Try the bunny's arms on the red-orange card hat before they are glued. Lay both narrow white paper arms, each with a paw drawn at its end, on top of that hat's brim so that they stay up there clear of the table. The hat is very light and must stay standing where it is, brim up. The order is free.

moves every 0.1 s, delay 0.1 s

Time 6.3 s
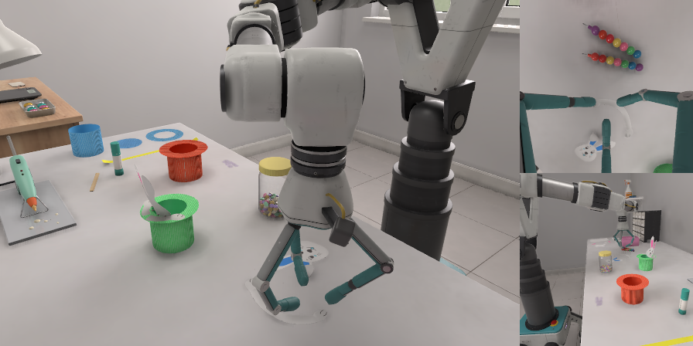C525 R514593348500600500406500533039t500474668i522513668m478513667e505510437

hold
hold
R500504503501502500500
R500509504501504500500
R500514506500506500500
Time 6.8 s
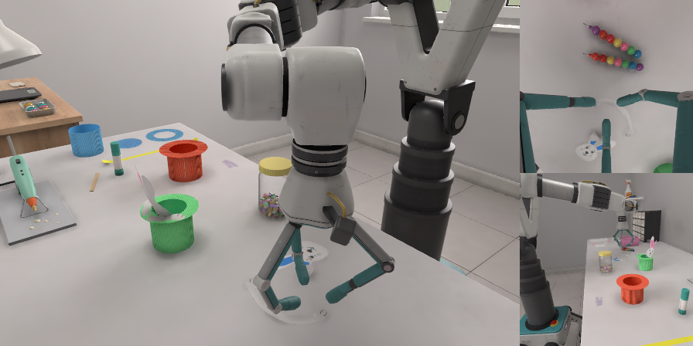C525 R514593348500600500406500533039t500474668i522513668m478513667e505510437

R500515506500509500500
R500517506500510500500
R500518504500511500500
R500519503500508500500
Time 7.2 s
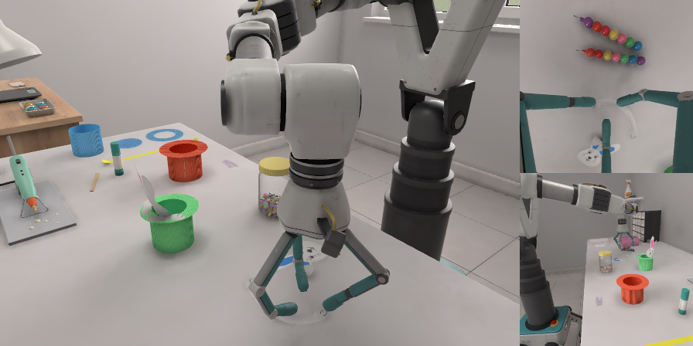C525 R514598350500600500409500541039t500474668i522513668m478513667e504513438

R500518502500505500500
R500516501
R501514500500501500500
R501511500
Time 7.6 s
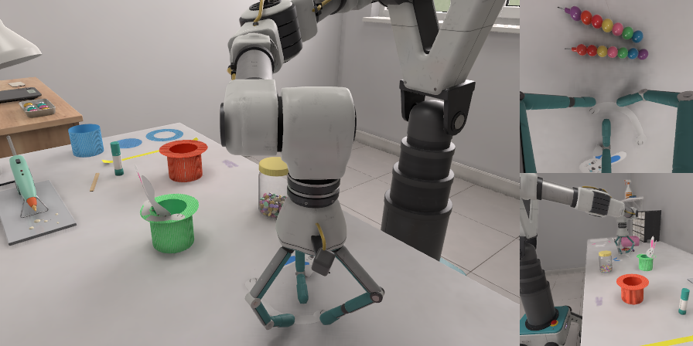C525 R514604351500600501412500547039t500474668i522513668m478513667e505516438

R501509500
hold
R500506501t500499501
hold
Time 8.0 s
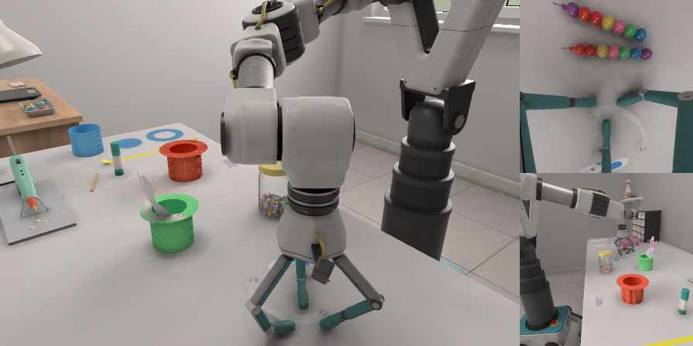C525 R514606351500600500412500547038t500475667i522513667m478513667e506517438

hold
R500504501i501499501
R500502501t500499502
Rt500498502
Rm499500501
R500502501t500498503
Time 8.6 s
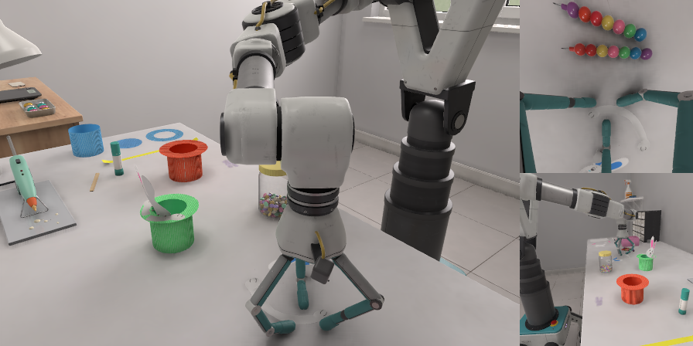C525 R514606351501600500412500547038t500475667i522513667m478513667e506517438

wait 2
Rt500504501i496498500m504498500
Rt500505500i495498500m505498500
Rm505498500
Rt500505500i495498500m505497500
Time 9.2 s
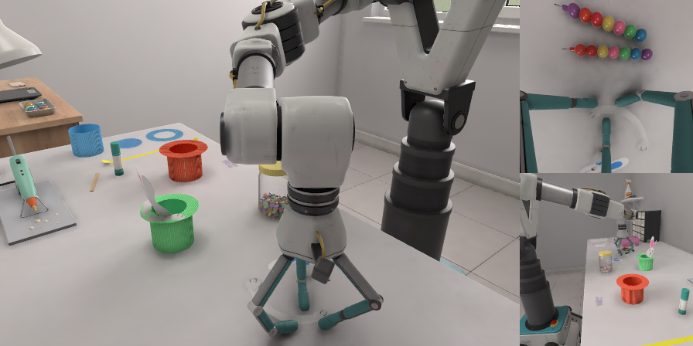C525 R514606350501600500412501547031t500478667i519511668m481511668e506517438

Rt500504501i496498500m504497500
Rt500504501i496498500m504497500
Rt500504501i496497500m504498500
Rt500504501i496497500m504498500
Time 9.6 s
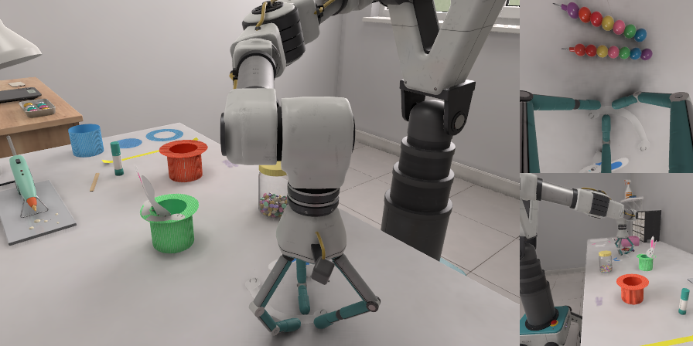C525 R514606350500600500412500547020t500483667i514508667m486508667e506517438

Rt500504501i496498500m504498500
Rt500504501i496498500m504498500
Rt500504501i496498500m504498500
Rt500504501i496498500m504497500
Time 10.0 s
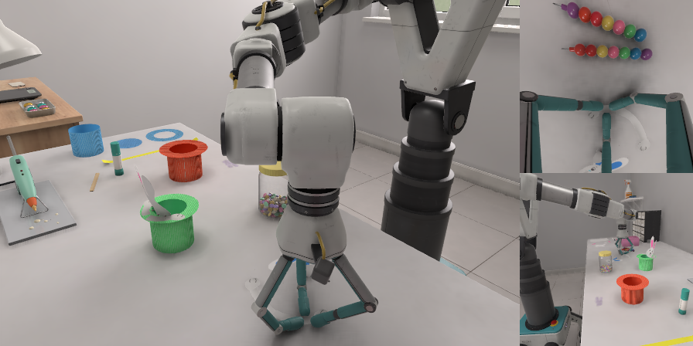C525 R514606350500600500412500547011t500488667i510506667m490507668e506517438

Rt500504501i496498501m504497500
Rt500504500i496498500m504496499
Rt500505500i496498500m504496499
Ri495497500m504496500
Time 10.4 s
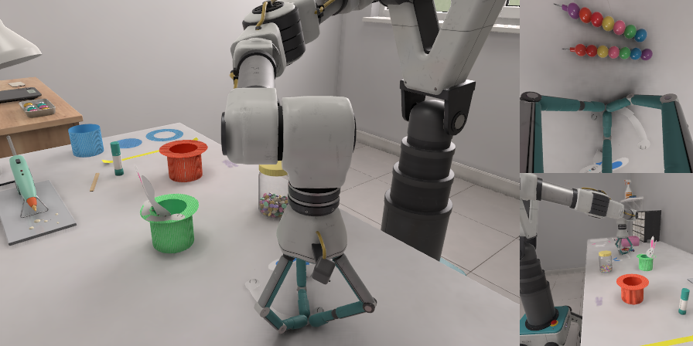C525 R514606350500600500412500547003t500491667i505503668m493506668e506517438

Rt500504501m504496500
Rt500499500m500499499
Rt500502499i497499498m503498498
Rt500505497i494497496m506496496
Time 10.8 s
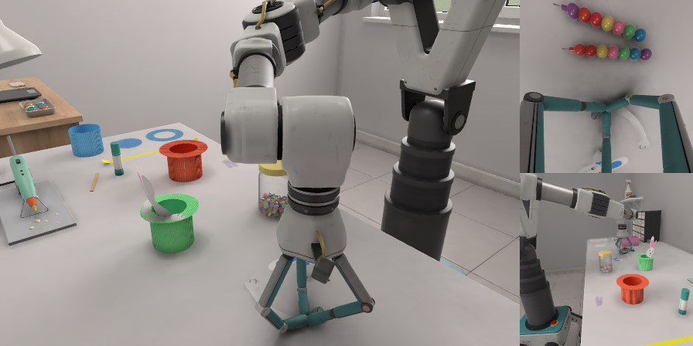C525 R514606351500600500412500548000t500492667i504502668m493504668e506517438

Rt500508497i492496495m510495495
Rt500507497m509495495
R501501501
R501500501
R501499501
R501498501
R501496501
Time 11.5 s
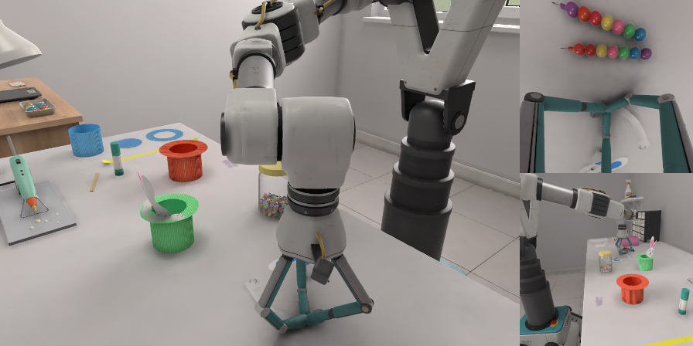C525 R514606351500600500412500548000t500494666i504501667m494503667e506517438

R501494501
R501490500
R501486500
R500482500
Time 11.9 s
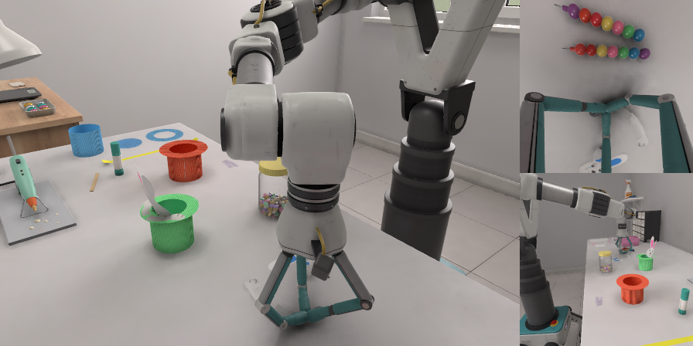C525 R514604351500600501412500548000t500494666i504501667m494503667e506516438

R500480501
R501482501
R501488501
hold
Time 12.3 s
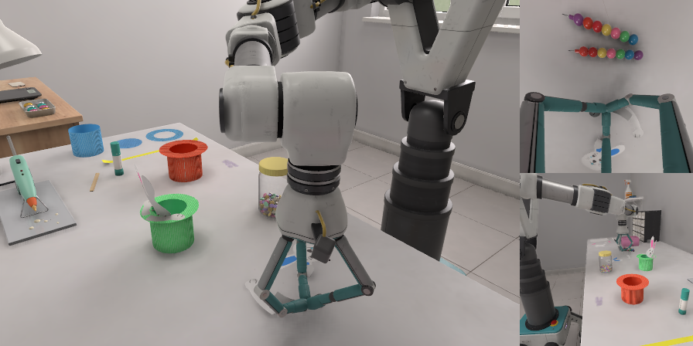C525 R514599351500600501412500548000t500494666i504501667m494503667e504513439

hold
R501498500
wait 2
R500490503
R498479506
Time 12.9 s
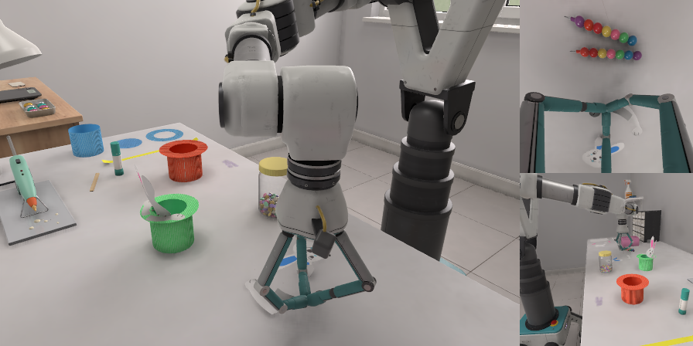C525 R514598351500600501412500548000t500494666i504501667m494503667e504513439

R495466511497500501500
R493457515494500502500
R489451521488500504500
R486449527483500506500
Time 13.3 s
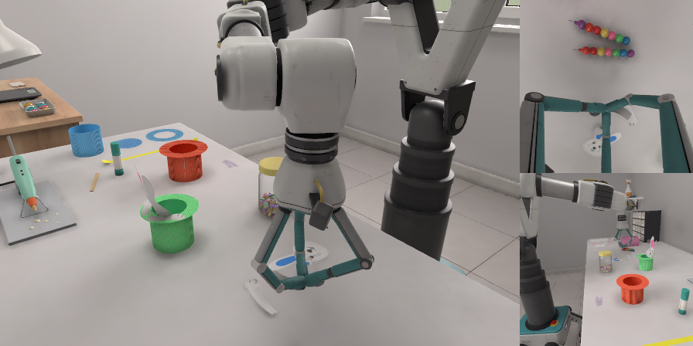C525 R512589353499600498412500548000t500494666i504501667m494503667e498509443

R482453536479500509500e447484567
R479459543477500510500i491496495
R476468550477500511500
R474475553478500512500
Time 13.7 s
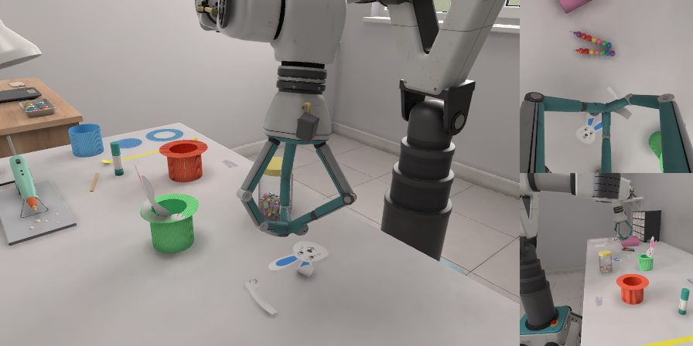C525 R506575361491597477412503547000t500494666i504501667m494503667e481503462

R473481556479501514500
R473486557479501515500
R473490558481501517500
R472493559483502517500
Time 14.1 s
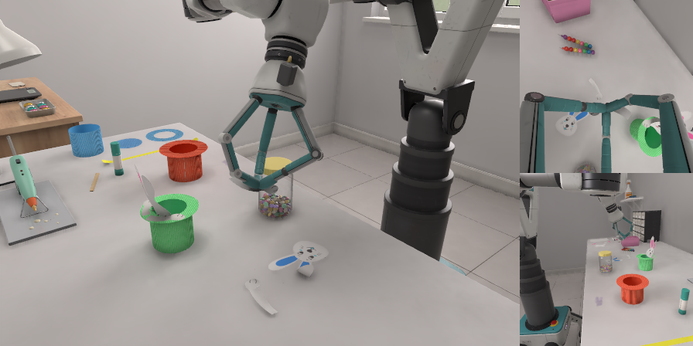C525 R495567377477586455412501548000t500494666i504501667m494503667e470501488

R471494561490502515500
R469495562497503512500
R469496562507503506500
R469498560516503499500
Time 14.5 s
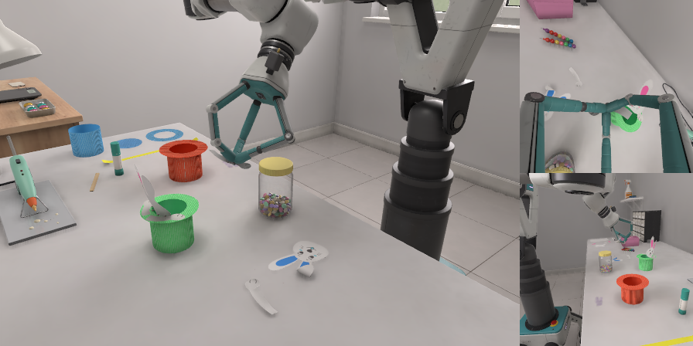C525 R484565395463574444413494550000t500494666i504501667m494503667e467501512

R470499558521503494500
R471500556523503490500e504477534
R471500556523502488500
R471501556523502486500
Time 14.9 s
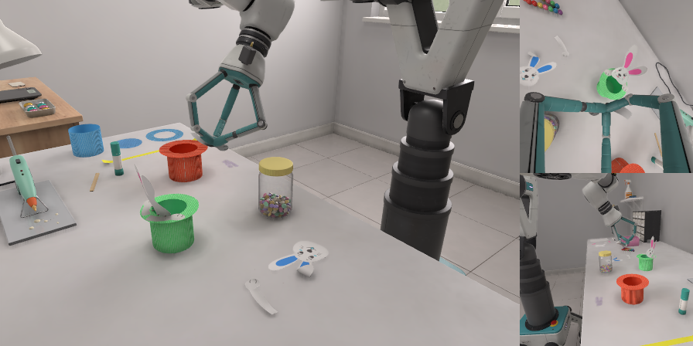C525 R474566415463584459415487551000t500494666i504501667m494503668e468495526

R470502557522501484500
R470504558521501482500
R470506558519500481500
R471510556517500481500
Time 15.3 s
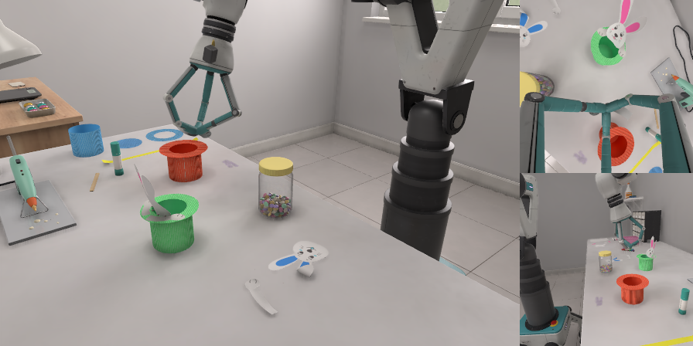C525 R465567435477596482413489549000t500494666i504501667m494503668e470491536

R475517549513500483500
R480524540509500487500
R486528529506500491500
R491526519
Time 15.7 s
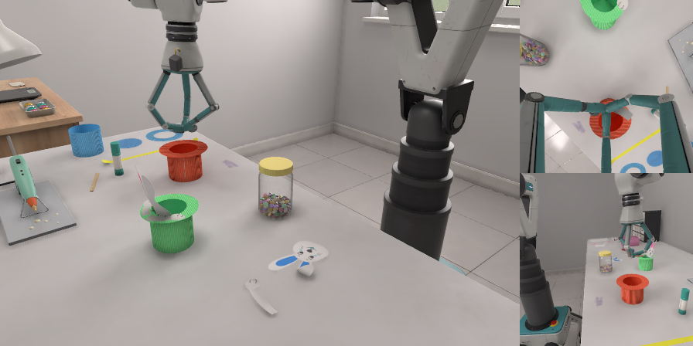C525 R458573452496600497412498548000t500494666i504501667m494503668e472493542

R496520510
R499512504
hold
hold
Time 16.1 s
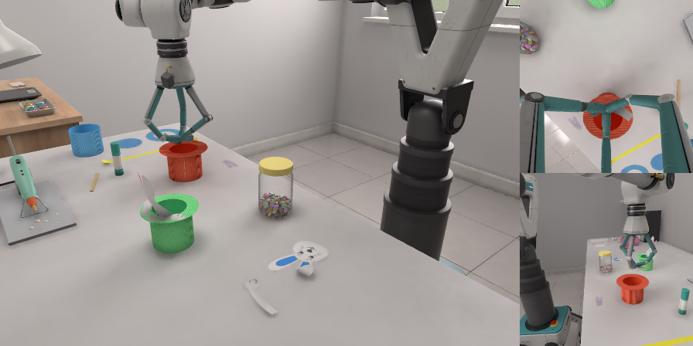C525 R456580457501600500412501548000t500494666i504501667m494503668e472496544

R501500499
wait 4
R502499499
hold
hold
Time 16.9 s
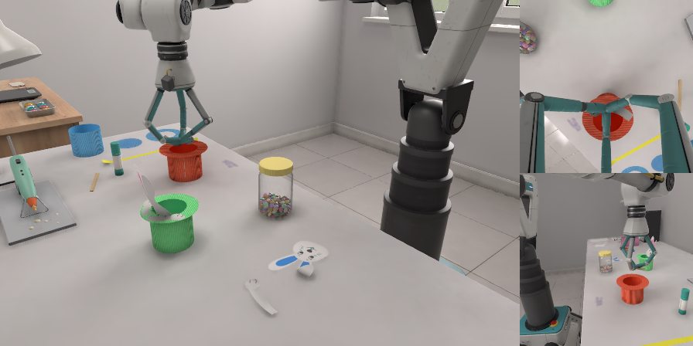C525 R456581457500600500412500548000t500494666i504501667m494503668e472496544

R501498499
R501498499
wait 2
R501503500
R502507500500500501500e500500501
R502510500
R502510500
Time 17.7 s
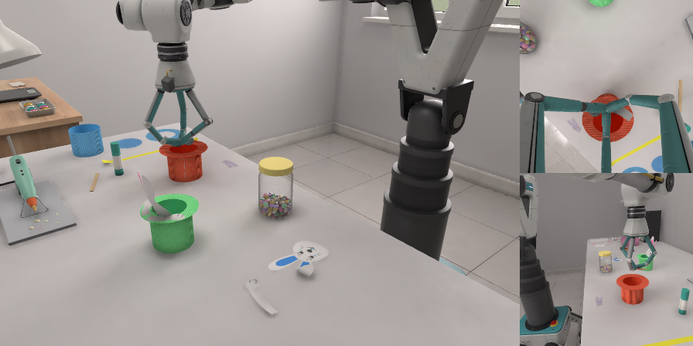C525 R456582457500600500412500548000t500494666i504501667m494503668e472497543

R501509500
R501508500
R501507499
R501505499
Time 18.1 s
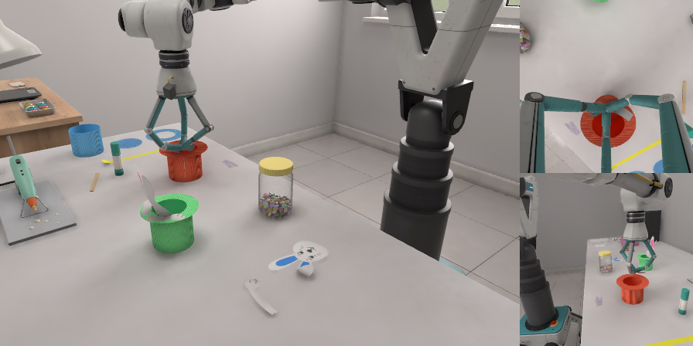C525 R456585457500600500412500548000t500494666i504501667m494503668e472497543

hold
hold
hold
R502499500
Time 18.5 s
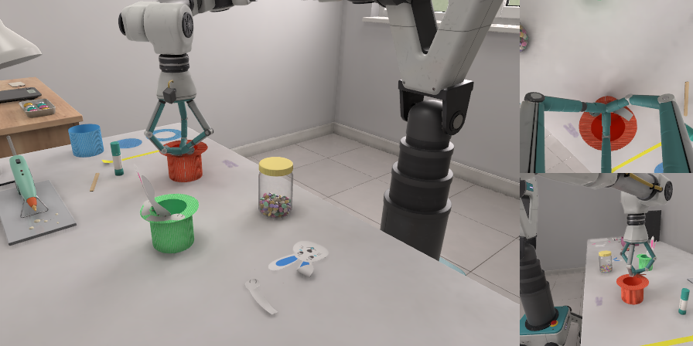C525 R455587457500600500412500548000t500494666i504501667m494503668e472498543

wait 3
Rt500505497i492496495
Rt500499498i498500497m503499496
Rt500489500i509506499m492505499
Rt500482501i517511500m485509500
Rt500483502i517510502m484509502
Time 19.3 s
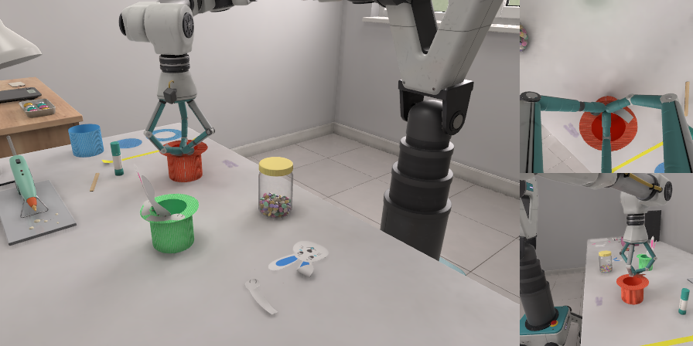C525 R456587457500600500412500548008t500488666i508504666m491505666e472498543

hold
Rm496502500
hold
hold
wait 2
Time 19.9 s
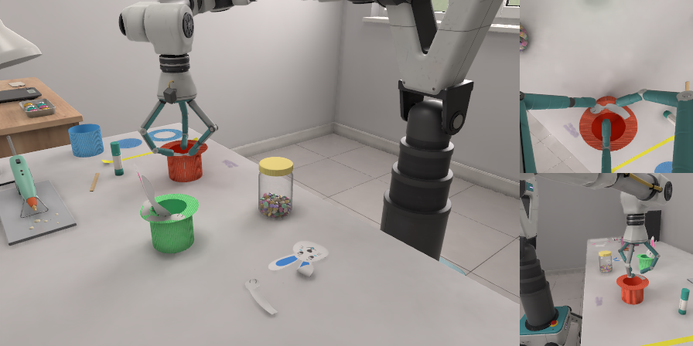C525 R456587457500600500412500548038t500474667i522512668m478513668e472498543

R501498500
R501497500
R501495500
R501492499
R502485497
R504478493
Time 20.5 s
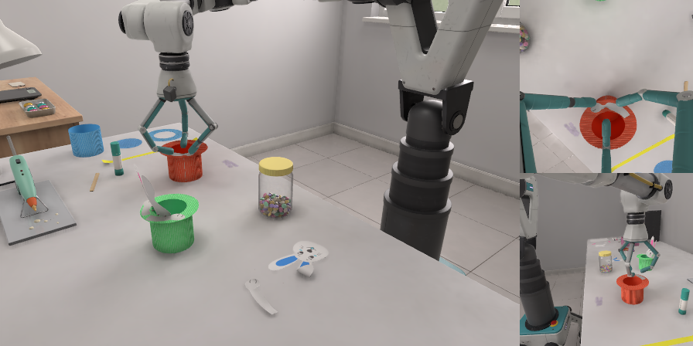C525 R456585457500600500412500548038t500474667i522512668m478513668e472497543

R506468488498501502500
R508461484497502505500
R511458478494505510500
R514461471491508513500
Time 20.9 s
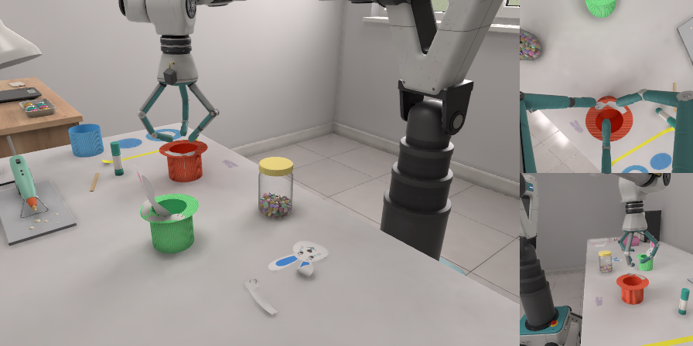C525 R457576453497600498413498549038t500474667i522512668m478513668e472495542

R517468466488511515500
R518475462485513514500
R519482460483514513500e498495492
R519486459482514512500e497497488
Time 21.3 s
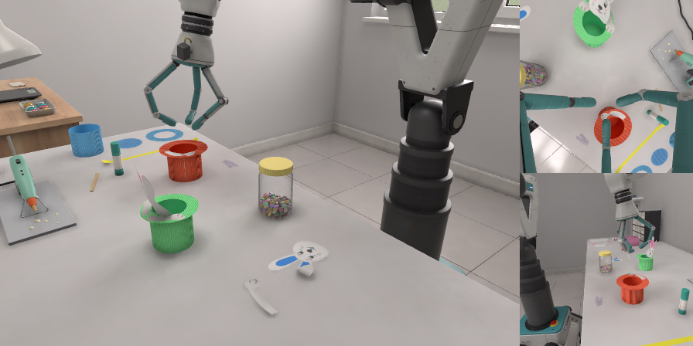C525 R460566442480597487420492559038t500474667i522512668m478513668e471491540

R519490459481513510500
R519492459480513509500
R519494460479512508500
R519494459478511507500
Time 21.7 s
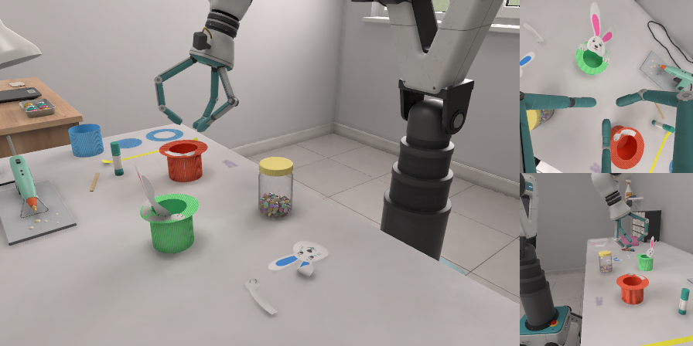C525 R465563428467590471430497572038t500474667i522512668m478513668e470491536

R519495460477511505500
R519497459476510504500
R520498458476510501500e497519483
R521498455478510498500
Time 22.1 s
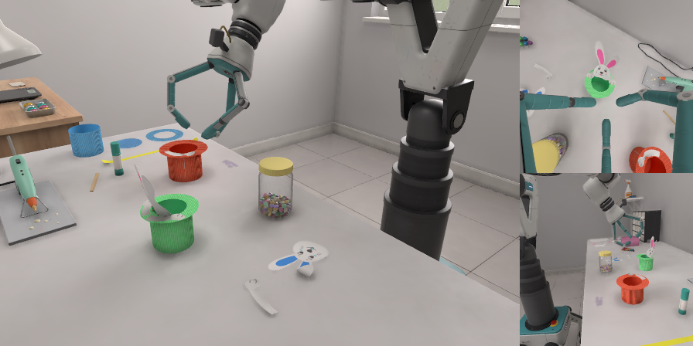C525 R470561414457579455439512579038t500474667i522512668m478513668e469495530

R522498452483510491500
R523499450489511486500
R522500452496511481500
R521502455501511479500
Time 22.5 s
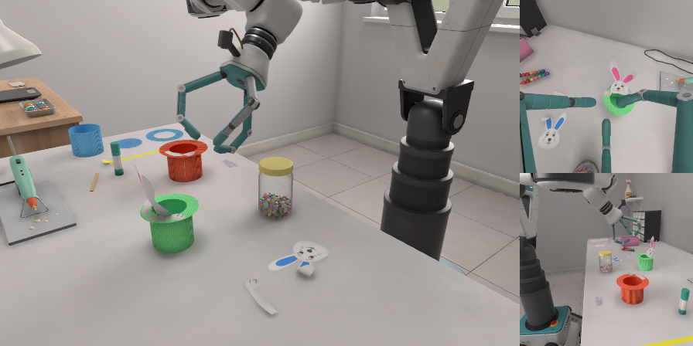C525 R476560399459574447451531581038t500474667i522512668m478513668e468501519

R520503457505511479500
R520504459508511479500
R520505459510511480500
R520507459511512481500
